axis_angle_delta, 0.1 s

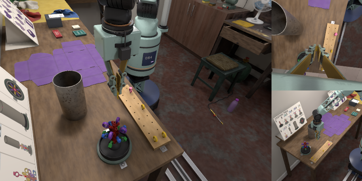R 601 -500 155, -3 0 -100, 0 100 0, 6. Base. Camera 1030 -699 579, -61 42 -67, 49 87 8

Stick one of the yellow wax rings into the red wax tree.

position: 3.1 -3.0 1.7; rotation: 0.00 -1.00 0.00 9.3; gripper: 0.0
base: 0.0 0.0 0.0
